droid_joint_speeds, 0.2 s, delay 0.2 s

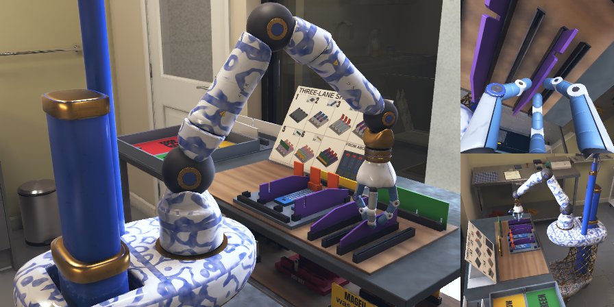R joints 28 25 5 109 -3 46 68, 459 -174 65, 0 0 -100, 2 -100 0, 22, tips 0 -19 146, 16 10 146, -17 10 146. Torso joints 526. Base. Camera -420 -849 553, 55 79 -29, 82 -58 -2

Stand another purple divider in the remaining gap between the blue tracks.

[0.00, 0.00, 0.00, 0.00, 0.00, 0.00, 0.00, 0.95, 0.000, 0.021, 0.000, -0.014, -0.013, 0.001, 0.014, -0.010, 0.001, 0.000, 0.000, 0.000, 0.00]
